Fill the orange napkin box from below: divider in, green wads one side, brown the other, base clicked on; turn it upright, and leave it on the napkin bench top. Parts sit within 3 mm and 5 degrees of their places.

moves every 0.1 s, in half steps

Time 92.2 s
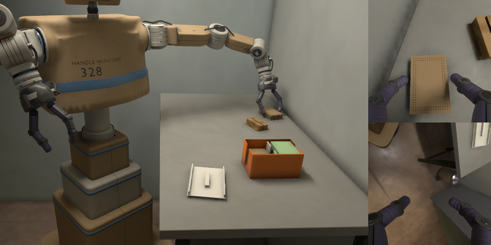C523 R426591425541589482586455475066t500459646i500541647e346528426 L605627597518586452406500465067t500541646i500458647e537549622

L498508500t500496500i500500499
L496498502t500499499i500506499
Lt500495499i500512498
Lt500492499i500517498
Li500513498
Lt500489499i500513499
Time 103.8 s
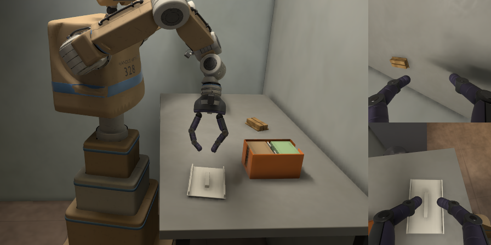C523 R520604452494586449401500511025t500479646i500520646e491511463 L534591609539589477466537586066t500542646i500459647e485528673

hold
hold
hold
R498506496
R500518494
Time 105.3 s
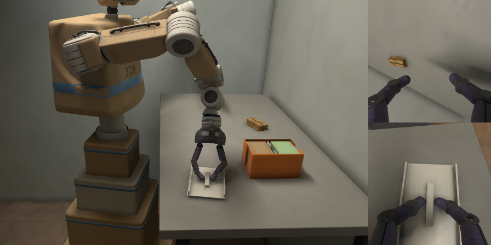C523 R522629453496585448400500509015t500484646i500515647e499529465 L533591611539589478465537586066t500542646i500459647e484528674

hold
Rt500506500i500500499
Rt500506499i500500499
R496502500t500507499
R494500500t500507499
Rt500502499i500499500
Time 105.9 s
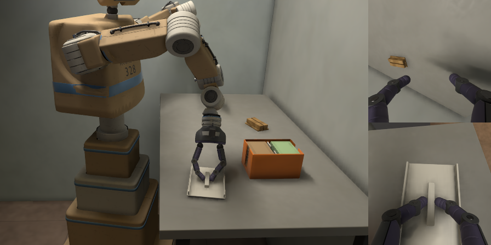C523 R522629453496585448400501509011t500489647i500516647e499529465 L533591611539589478465537586066t500542646i500459647e484528674

R494498498t500506497i500489496
R496484498t500512494i500480492
R502466498504494502500t500517492i500475488
R522442500508478505500t500511495i500483493
R542424499514458505500t500507497i500490496e476446472
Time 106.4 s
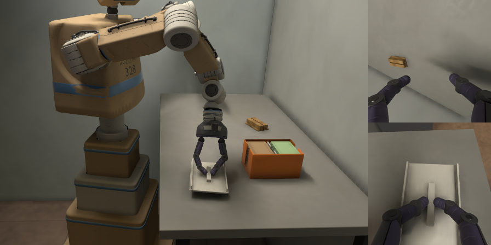C523 R525622453498587451400499501007t500490646i500514646e497523463 L533591611539589478465537586066t500542646i500459647e484528674

R560416498518438505500t500508496i500487495e467448454
R574414497518424505500t500510495i500485493e464456447
R582420496516416503500t500512494i500482492e468474446
R586430496512412499500t500513494i500480491e474494442
R584454496506412494500t500515493i500478490e486518445
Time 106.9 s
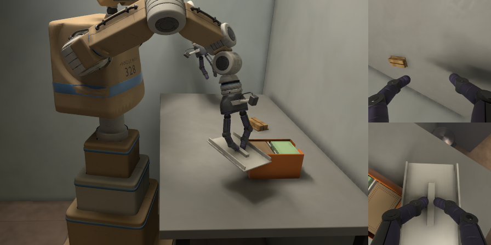C523 R546601453523593472423499436007t500490646i500514646e488513448 L533591611539589478465537586066t500542646i500459647e484528674

R584476496503414490500i500477489e493532451
R582496496499414486500e497536460
R580506496495416484500e498538468
R572514497493426481500e504546474
R556520498493442481500e505544480
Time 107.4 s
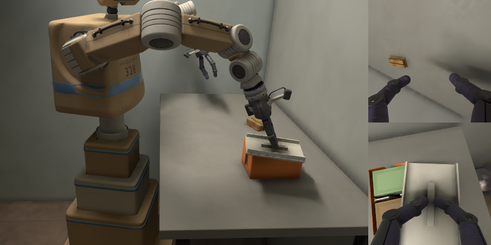C523 R568599453544590495484502401007t500490646i500514646e487522438 L533591610539589478465537586066t500542646i500459647e484528674

R534518498495464486500
R514512501499482492500
R502506502
hold
hold
R498498500
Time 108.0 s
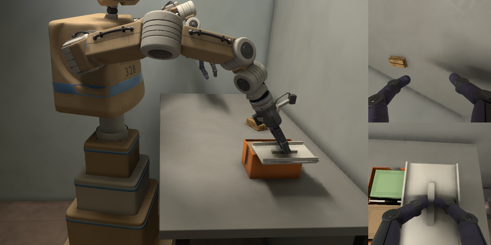C523 R575603453551586504508500400007t500490646i500514646e487526436 L533591610539589478465537586066t500542646i500459647e484528674

hold
R496498502
R496498506
R497496512500498500500
R496496522
R494498530
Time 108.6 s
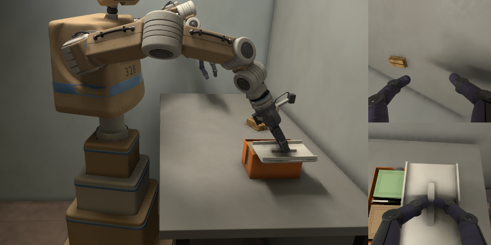C523 R575603456551586505509500400007t500490646i500514646e488526437 L533591610539589478465537586066t500542646i500459647e484528674

R494498534
R496496534500500502500
R496496532
R494498532
R494498534
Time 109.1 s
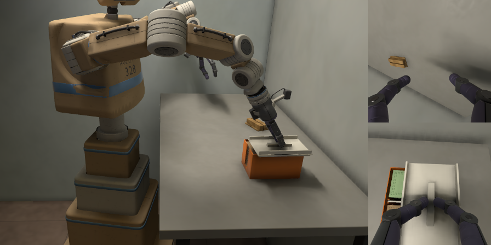C523 R574603464550586504509500400007t500490646i500514646e490525441 L533591611539589478465537586066t500542646i500459647e484528674

R496496532
R496496532
R494502530500500502500
R494510528
R496512522
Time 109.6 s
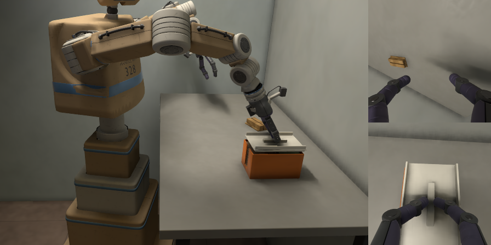C523 R573604473550587504509500400007t500490646i500514646e492526446 L533591611539589478465537586066t500542646i500459647e484528674

R497510512
R498504504
hold
R496498498
hold
hold
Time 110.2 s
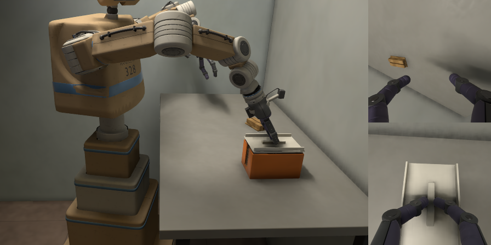C523 R573606475550587504509500400007t500490646i500514646e493527447 L533591611539589478465537586066t500542646i500459647e484528674

hold
hold
R498496500
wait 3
R498498498t500520490i500470483
R498500498t500521488i500468481
R498502498t500522488i500467481
R498504498
R496506500
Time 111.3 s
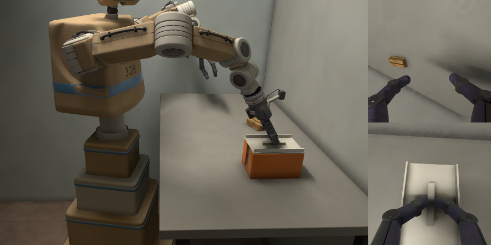C523 R574607475550587504509500400005t500491645i500513646e493527447 L533591611539589478465537586066t500542646i500459647e484528674

R496508500t500519491i500472485
R496510498t500516492i500476487
R496512498
R496512498t500517491i500474486
Rt500518491i500472486
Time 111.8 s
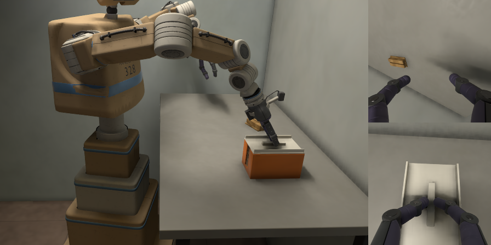C523 R574608476550586504509500400007t500491645i500514645e493528447 L533591611539589478465537586066t500542646i500459647e484528674

Ri500471485
Rt500519491i500470484
R496512498t500520490i500469483
R496514498t500520489i500468482
R496518498
R496520498
R496522496t500522488
hold
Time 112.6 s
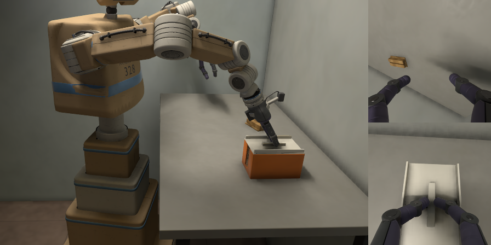C523 R574608476551586505509500400006t500492645i500514645e494529447 L533591611539589478465537586066t500542646i500459647e484528674

hold
R496508496
R494496496
R496492498
R496492498
R494492498
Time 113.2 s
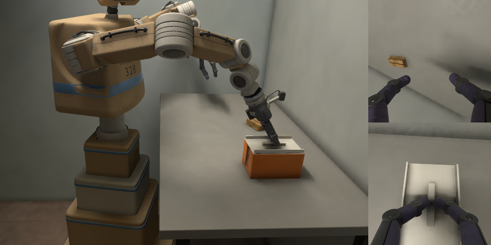C523 R574608475550587504509500400005t500492645i500513645e493528447 L533591610539589478465537586066t500542646i500459647e484528674

Rt500518490i500473486
Rt500514493i500479490
Rt500509496i500484493
hold
Rt500504498i500489496
R498498500t500494501i500500499
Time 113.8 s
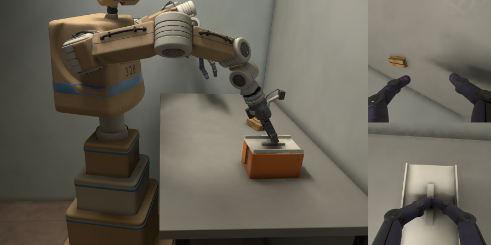C523 R574607475550587504509500400000t500495644i500510645e493527447 L533591611539589478465537586066t500542646i500459647e484528674

Rt500487502i500507502
Rt500486502i500509502
Rt500486502
Rt500495501
Rt500499500
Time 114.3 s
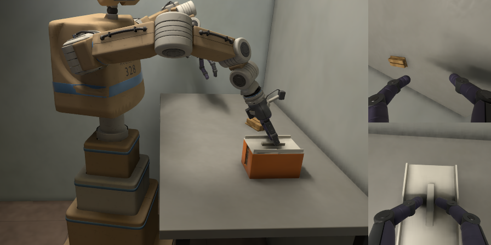C523 R574607475550587504509500400022t500479646i500517646e493527447 L533591611539589478465537586066t500542646i500459647e484528674

Rt500502500
R496498498
R494498498
R494500498
R494502498
R494504498
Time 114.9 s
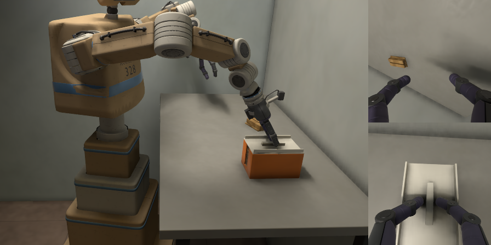C523 R573608475550587504509500400020t500481646i500518646e493527446 L533591611539589478465537586066t500542646i500459647e484528674

R496504498
R498506498
R498506498
hold
hold
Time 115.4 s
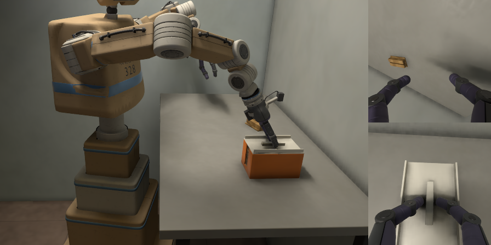C523 R573608475550587505509500400020t500482646i500518646e493528446 L533591611539589478465537586066t500542646i500459647e484528674

Rt500504500i500496500
hold
Rt500505500
Rt500505500i500495500
Rt500505500i500495500
Rt500505500i500499500
Rt500506500
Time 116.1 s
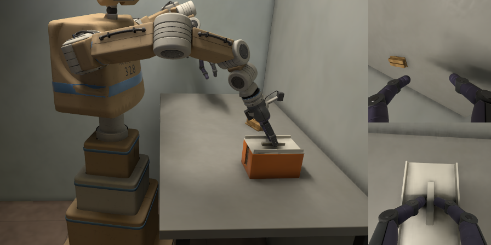C523 R573608476550586505509501400013t500486647i500515647e493528446 L533591611539589478465537586066t500542646i500459647e484528674

Rt500507499i500501499
Rt500507499
Rt500508499
R496508494
Rt500503499
Rt500507496i500490497
Rt500512493i500482493
Rt500516492i500479491
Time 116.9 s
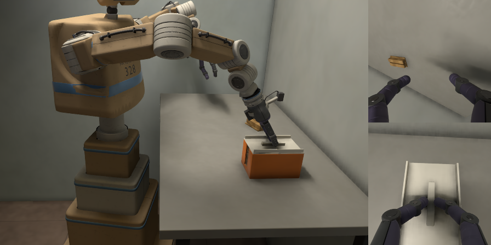C523 R573608476550586505509501400008t500490646i500514646e493528446 L533591611539589478465537586066t500542646i500459647e484528674

Rt500515493
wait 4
R496502496
R496498496
R496494498
R496490498
Rt500510496i500487495
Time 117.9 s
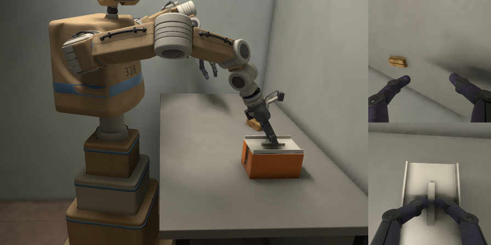C523 R573608475549587504509500400007t500491646i500514646e493528446 L533591610539589478465537586066t500542646i500459647e484528674

Rt500511496i500485494
Rt500513495i500483493
Rt500514493i500481491
hold
R498496500t500514493i500479491
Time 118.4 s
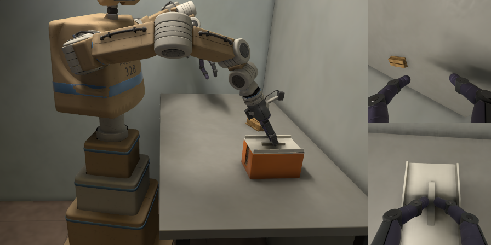C523 R573607475550587504509500400007t500491646i500515646e493527446 L533591611539589478465537586066t500542646i500459647e484528674

hold
hold
hold
R496498498
R496500498t500510495i500484493
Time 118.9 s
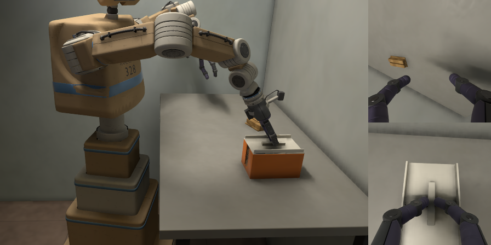C523 R573608475550587504509500400007t500491646i500515646e493527446 L533591611539589478465537586066t500542646i500459647e484528674

R496502500t500504499i500494498
Rt500499500i500501500
Rt500497500i500503500
R498496498t500495500i500504500
R498484498500500498500t500485500i500510500
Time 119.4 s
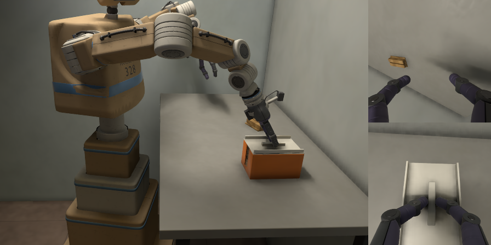C523 R573608475550587504509500400014t500488646i500518646e493528446 L533591611539589478465537586066t500542646i500459647e484528674

R498470498t500490500i500506500
R496466496500500498500t500483500i500515500
R496468496500500498500t500477500i500524500
R498480498t500468500i500533500
Rt500463500i500538500
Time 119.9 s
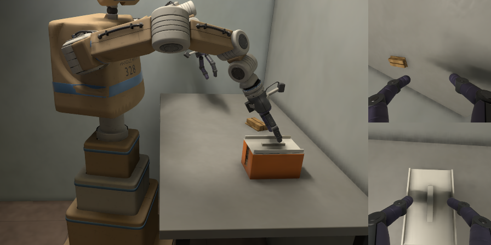C523 R573601475551586504509500400058t500463647i500538647e492524445 L533591611539589478465537586066t500542646i500459647e484528674

Rt500472500i500529499
Rt500483499i500516499
hold
Rt500497499
R496498498
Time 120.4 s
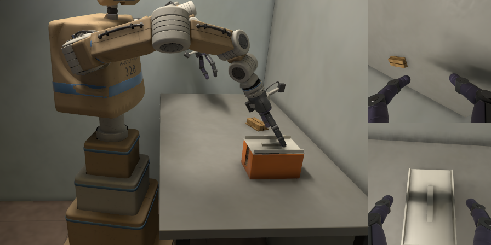C523 R573601475551586504509500400126t500429646i500571647e492524446 L533591611539589478465537586066t500542646i500459647e484528674

R496504498
R496512498
R494528496500498498500
R494544496
R498548498
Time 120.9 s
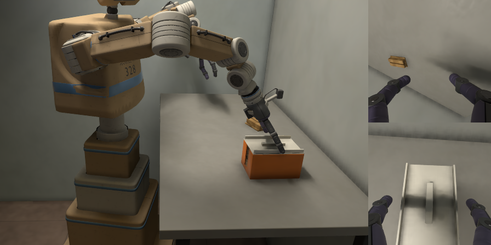C523 R573607474552586505510500400126t500428646i500571647e492527444 L533591611539589478465537586066t500542646i500459647e484528674

R498546500t500507500i500493500
R496532500t500514500i500489500
R496516500i500489500
Rt500509500i500490500
Rt500499501i500501500
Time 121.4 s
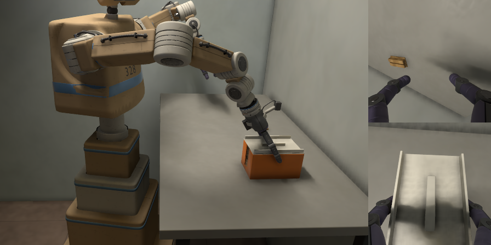C523 R573615475552585505510500400105t500440646i500561647e494532444 L533591611539589478465537586066t500542646i500459647e484528674

R498498498t500503502i500486502
Rt500513503i500472502
R498494498t500521502i500463500 L498496498t500507500i500493500
R498484500t500521502 L500494496500506498500t500519500i500481500
R498470502502500500500t500525500i500463497 L503492492503516492500t500529499i500473500
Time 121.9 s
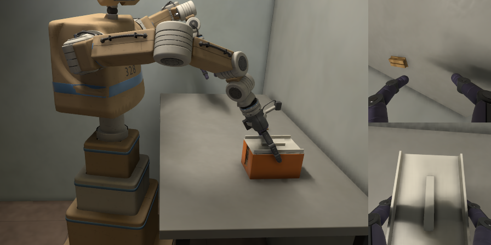C523 R573615474551586505510500400102t500439647i500558648e493532444 L533591610539589478465537586072t500545646i500456647e484528674

R495456508508500501500 L507484484505536484500t500520500i500476499
R493450518518502501500t500524500 L512478475508556476500t500511500i500485499
R490446535534502502500i500462498 L516472469510568467500t500505500
R485448549546504503500 L520470467513572461500
R482446561554504504500 L520470465515572457500t500503499
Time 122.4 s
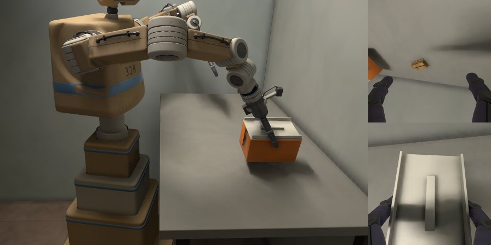C523 R571602483550583524508523403102t500441647i500559647e489529438 L538585603545581462523530592126t500572646i500428646e481532677

R481446565560502504500 L520470465515570453500t500500499
R481448567562502504500 L520470465515568451500t500499500
R481448571562504502500 L522468465518566447500e494506506
R481450571562504502500 L522470465518564443500
R481452573562504502500e492552477 L520470465518562439500
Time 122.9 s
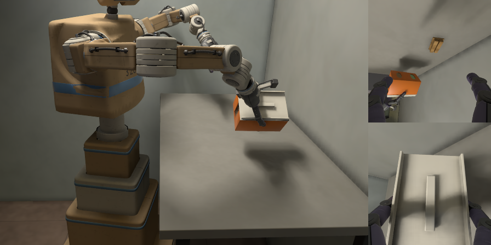C523 R567590501549563560503567426102t500441647i500559647e484538428 L544578594549568445576497565126t500572646i500428646e479535678

R481454577562504500500e495556488 L520470465519558435500
R479456579562504500500 L522470465519554435500
R479458579562502500500 L520472465519550433500
R478458583562502498500 L521470463519548429500
R478460583560504498500 L520470465519544427500
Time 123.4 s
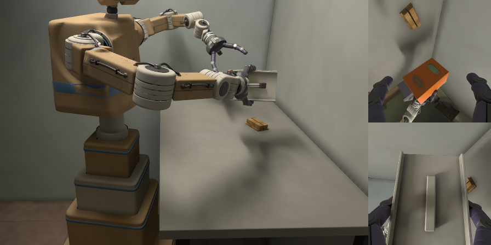C523 R561576525551516584500598481102t500442647i500560647e484556428 L551569583552546428574434511126t500572646i500428646e481538678

R480462581558504498500 L520470465519540425500
R481466573552504498500 L520472465519536423500
R486472555540504499500 L520472465519532427500
R490480533524502500500 L516476471514524437500
R493488516512500499500 L512482477512518449500
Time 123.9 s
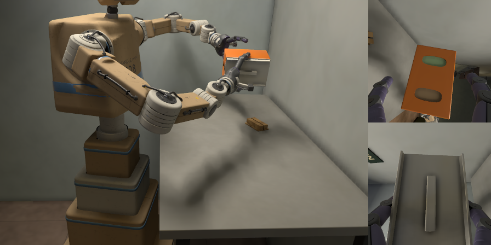C523 R558568542554483583500598520102t500442647i500560647e486574439 L557563575550527418522404482126t500572646i500428646e486542676

L505488484508510466500
R496496500502500498500 L501492492503504484500
L498496496500502494500
L498496498
Rt500521501i500460498
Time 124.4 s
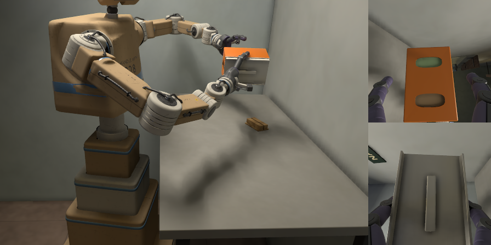C523 R558567543554480582501597523102t500442647i500560647e486575440 L559561572549520415499403477126t500572646i500428646e487543675

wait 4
L496498500
hold
hold
L496496496
L497498492
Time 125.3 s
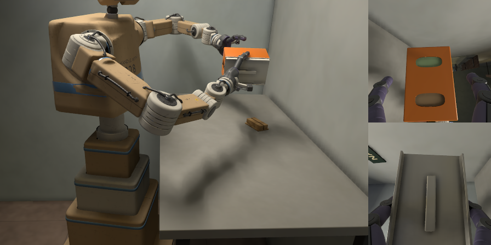C523 R558567543554480582501597523102t500441647i500560647e486575440 L559561572549520415499403477126t500572646i500428646e487543675

L495500482e513494491
L496506466e525492482
L497510450
L496510444
L496510446t500494500i500506500
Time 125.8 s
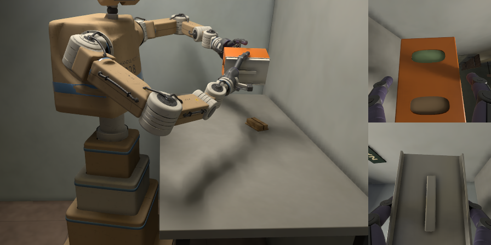C523 R558568543554480582501597523102t500441647i500560647e486575440 L558563561549520415499403477126t500572646i500428646e494542670

L495506460t500488500i500512500
L496502476t500489500i500512500
L497500490t500491500i500511500
Lt500495500i500499500
Lt500502501i500508501
